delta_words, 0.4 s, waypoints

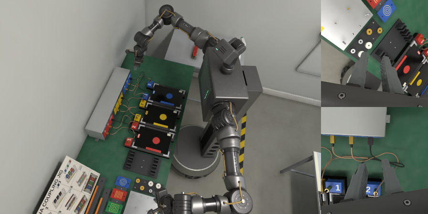R -133 1276 1113, -22 97 2, -1 -2 100, 25. L 32 1191 169, -35 88 33, -23 -42 88, 22. Base. Camera 1475, 4 86 51, 100 -5 0

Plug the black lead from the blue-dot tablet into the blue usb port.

R right 44 up 50 away 18 ccw 26 tipright 3 L right 1 up 1 away 1 tipaway 0 B500500500
